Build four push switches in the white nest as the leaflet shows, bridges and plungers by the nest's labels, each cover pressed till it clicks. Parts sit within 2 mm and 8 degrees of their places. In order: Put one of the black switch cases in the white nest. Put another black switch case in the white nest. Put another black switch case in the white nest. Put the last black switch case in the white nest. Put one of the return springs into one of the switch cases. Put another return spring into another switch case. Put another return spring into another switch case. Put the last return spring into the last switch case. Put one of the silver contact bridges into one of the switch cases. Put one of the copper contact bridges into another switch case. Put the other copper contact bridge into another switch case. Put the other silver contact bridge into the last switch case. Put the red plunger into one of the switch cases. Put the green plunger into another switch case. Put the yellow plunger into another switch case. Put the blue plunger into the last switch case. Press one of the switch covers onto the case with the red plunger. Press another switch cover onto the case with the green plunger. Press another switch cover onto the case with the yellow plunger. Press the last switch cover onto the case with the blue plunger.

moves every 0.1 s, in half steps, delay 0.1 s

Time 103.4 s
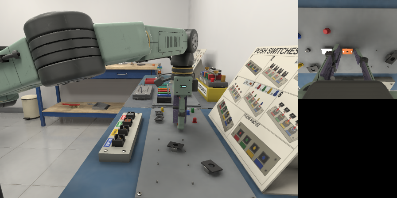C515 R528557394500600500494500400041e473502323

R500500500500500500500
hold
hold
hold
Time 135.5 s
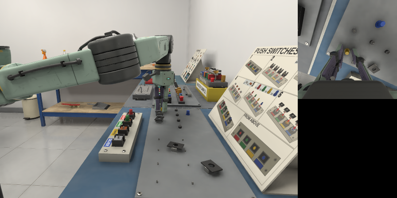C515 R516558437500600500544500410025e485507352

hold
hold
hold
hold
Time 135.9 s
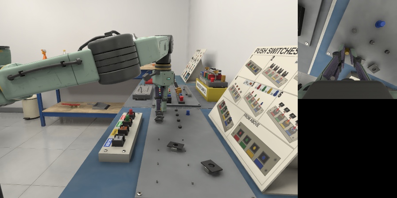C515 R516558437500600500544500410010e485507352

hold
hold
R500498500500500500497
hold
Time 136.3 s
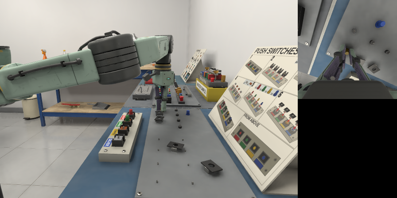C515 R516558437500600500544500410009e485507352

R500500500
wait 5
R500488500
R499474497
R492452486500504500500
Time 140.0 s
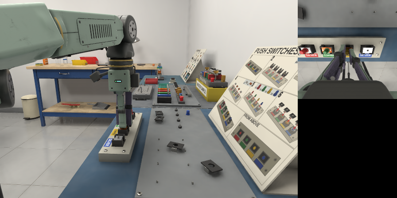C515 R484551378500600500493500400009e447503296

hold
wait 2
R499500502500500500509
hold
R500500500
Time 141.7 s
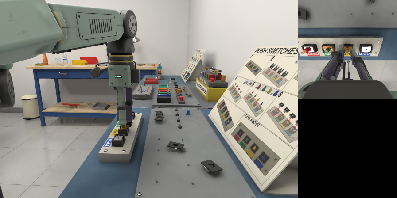C515 R485547378500600500493500400018e447502297

R558500551
R576500568
R588502579
R592504581
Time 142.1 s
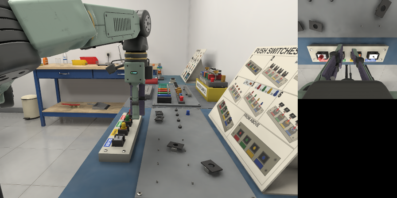C515 R496546388499600500493500400025e458500307

R594506582
R594510582
R595514583
R592518581
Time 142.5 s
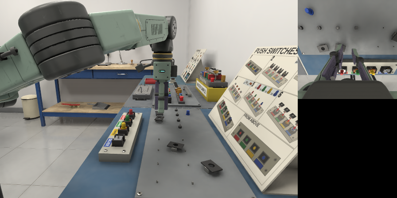C515 R515548405499600500493500400025e473500326

R590520580
R584520575
R568516559
R549514543
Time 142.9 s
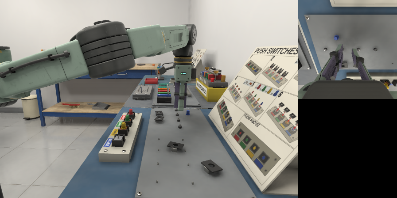C515 R534551421498600500493500400025e483503348

R527508522
R511504509
hold
hold
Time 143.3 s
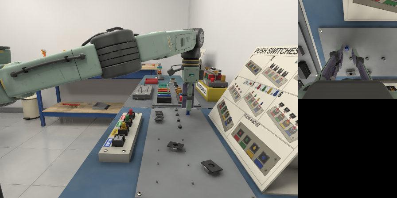C515 R540553427499600500493500400025e485505357

hold
hold
hold
R500506500
R500512500
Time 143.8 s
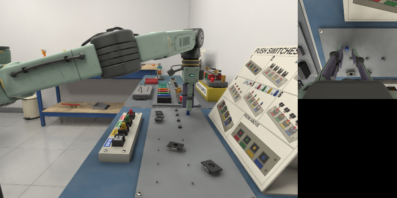C515 R541553427500600500493500400025e485505357

R500518500
R500520500
R500516500
R500510500
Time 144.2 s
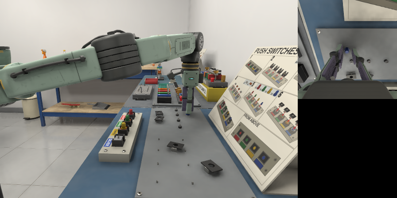C515 R541557427500600500493500400025e485506356

hold
R500502500
R500500500500500500482
hold
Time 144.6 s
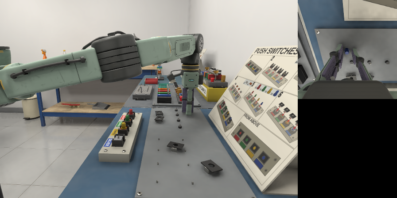C515 R541558427500600500493500400025e486507356

hold
hold
hold
hold
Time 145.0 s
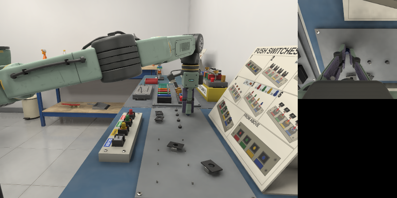C515 R541558427500600500493500400010e486507356

R500500500500500500497
hold
hold
hold
hold
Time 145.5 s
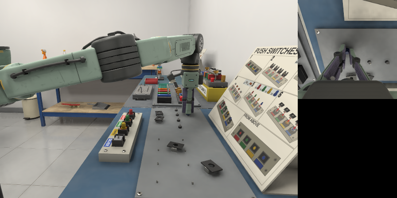C515 R541558427500600500493500400009e486507356

R500488500
R497474496
R485454482
R471442466
R450454442
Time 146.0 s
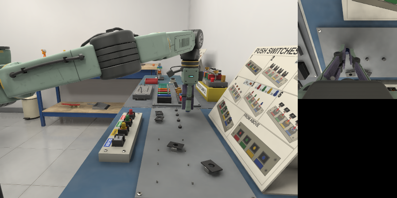C515 R539553426500600500493500400009e485504354

R433478423
R425492410
R421498408
R418500406
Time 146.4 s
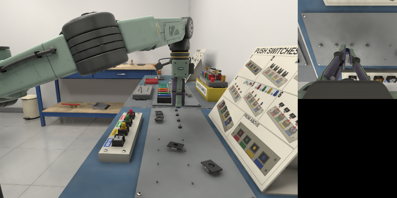C515 R527546411501600500493501400009e478500336

R418502408
R419502407e431496406
R418504406
R418504406
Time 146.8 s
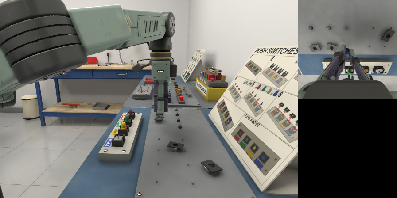C515 R510546392501600501493501400009e465499314

R419506407
R419506407
R424506414
R440506435
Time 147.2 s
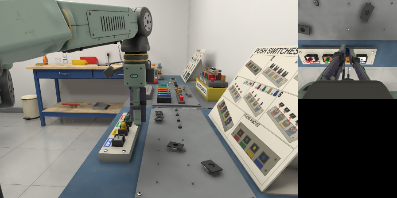C515 R493547372501600501493501400009e446502296

R459504454
R478504474
R492502489
hold
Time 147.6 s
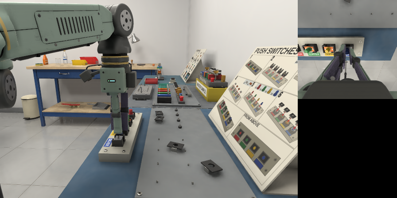C515 R483548362500600501493501400009e434505288

R500500500
hold
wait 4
R500502500
R500506500
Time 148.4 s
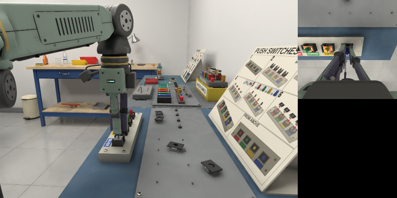C515 R483548362500600500493500400009e434505288

R500510500
R500510500
R500510500
R500508500
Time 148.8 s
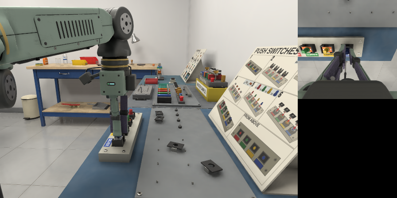C515 R483550362500600500493500400009e434506288

R500506500
hold
hold
hold
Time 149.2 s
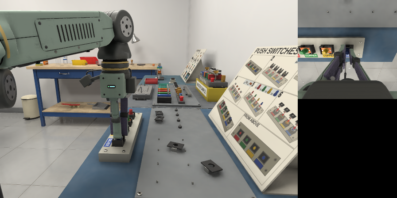C515 R483551362500600500493500400009e434507288

R500500500500498500508
hold
hold
hold
hold
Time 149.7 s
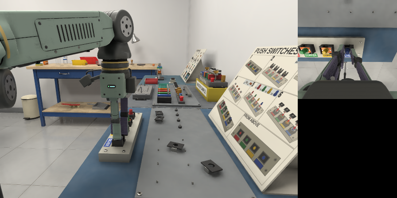C515 R483551362500600500494500400017e434507288

hold
R500492500
R500484500
R500478500e495476504
R505478498500500500533e492464507
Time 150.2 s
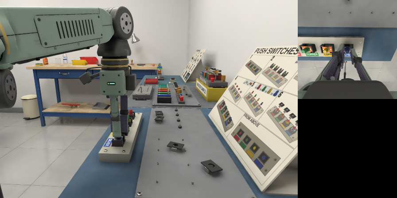C515 R483550362500600500494500400017e434506288

R525486489500496500500
R549496477500488500500
R583506462500480500500e525506509
R611512450500474500500e530492517
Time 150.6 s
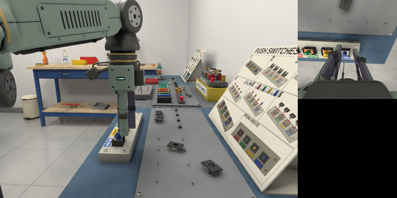C515 R490547358500600500500500400037e434503289

R625518441498470499500e542496523
R631520438498468499500
R627522441499470497500
R621522444499472497500
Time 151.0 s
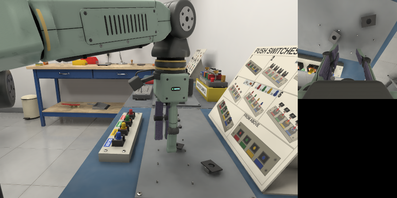C515 R516550346498600501521501402050e443504293

R597520454499476497500
R569516467497482496500
R538508482
R516504493
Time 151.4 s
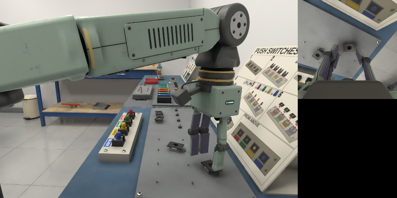C515 R534554338499600500536501407050e454508300

hold
hold
hold
hold
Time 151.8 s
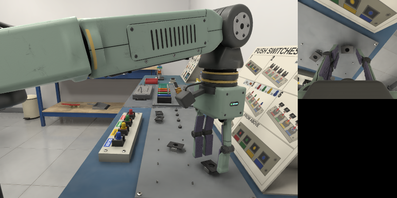C515 R535554337500600500536500407050e454508300

hold
R502504501500498500500
R502508501
R502510501
R500510500
hold
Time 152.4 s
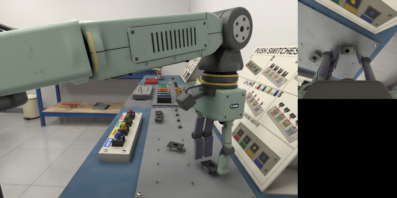C515 R535555337500600500537500407050e454509300

R500504500
hold
R500502500500500500474
hold
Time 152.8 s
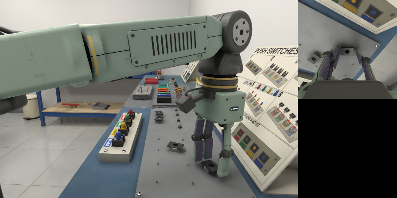C515 R535557337500600500537500407050e454509300

hold
hold
hold
hold
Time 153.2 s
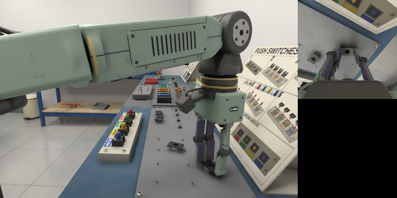C515 R535557337500600500537500407037e454509300

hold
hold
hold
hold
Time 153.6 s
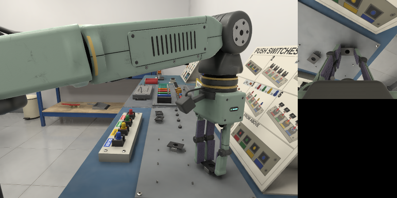C515 R535557337500600500537500407037e454509300

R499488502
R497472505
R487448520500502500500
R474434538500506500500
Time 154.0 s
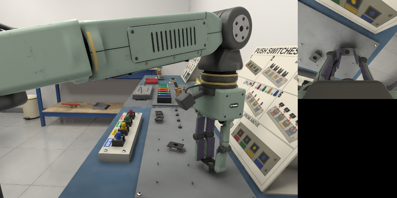C515 R535554338500600500537500407037e454508300

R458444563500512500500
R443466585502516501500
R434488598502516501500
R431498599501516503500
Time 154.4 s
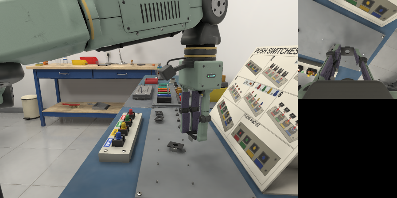C515 R529544347500600499531499405038e453501301

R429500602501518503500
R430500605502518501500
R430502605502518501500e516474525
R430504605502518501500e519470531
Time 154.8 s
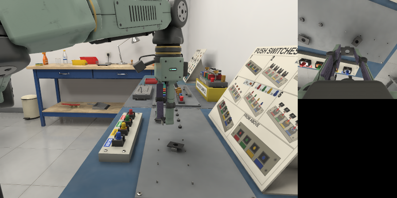C515 R513543371500600499517499402037e454498304

R431504603502518501500
R430506605502518501500
R431506603502518501500e541492550
R437506596502516501500e545506550
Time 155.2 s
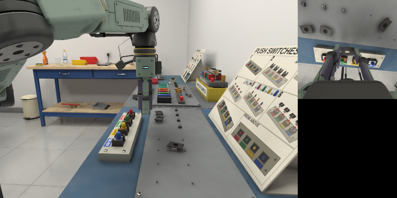C515 R498544392500600499504499400037e459492312

R449506575502514501500e537506544
R464504551502510501500
R482502529
R493502512
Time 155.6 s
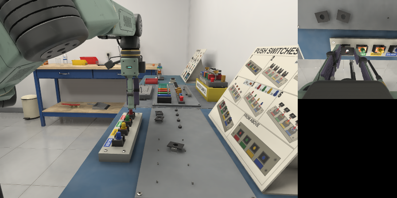C515 R488545407500600499495499400037e467491321

hold
hold
hold
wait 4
R500504500
